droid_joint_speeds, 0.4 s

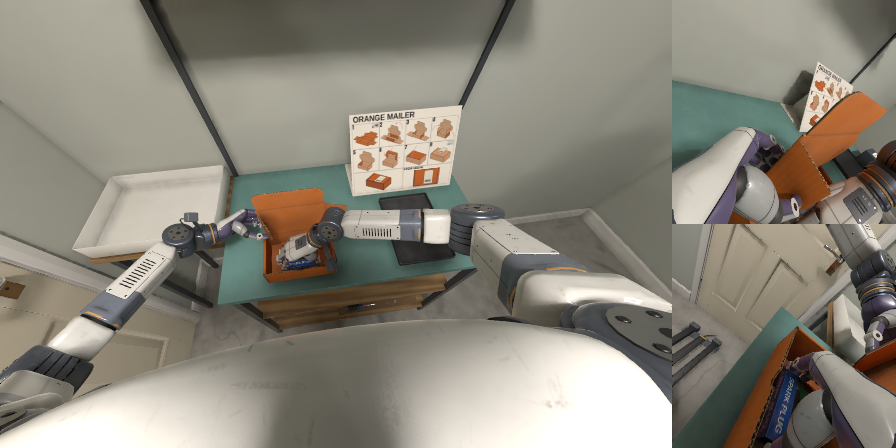R joints 50 22 -89 89 71 -40 -30, 416 59 884, 1 3 -100, -1 100 3, 96, tips 15 -11 123, 21 105 124, 3 108 125, -13 106 121, -28 104 103. L joints 18 45 -38 86 121 -42 -6, 500 140 988, -26 -89 -37, -96 25 8, 40, tips 15 -21 124, 21 -76 125, 4 -77 125, -12 -76 122, -28 -78 109. Torso joints 870. Base. Head -9 57. Camera 116 -11 1568, 54 -8 -84, -15 -99 0

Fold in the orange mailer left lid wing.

[0.00, 0.00, 0.00, 0.00, 0.00, 0.00, 0.00, 0.09, 0.000, 0.000, 0.000, 0.000, 0.000, 0.000, 0.002, -0.005, -0.001, 0.000, 0.000, 0.000, 0.000, 0.000, 0.000, 0.06, -0.05, -0.05, 0.01, -0.08, 0.05, 0.09, 0.69, 0.000, 0.013, 0.004, 0.000, 0.002, 0.001, 0.000, 0.003, 0.000, 0.000, 0.012, 0.000, 0.000, 0.014, 0.000, 0.000, 0.000, 0.000, 0.000, 0.00, 0.00]
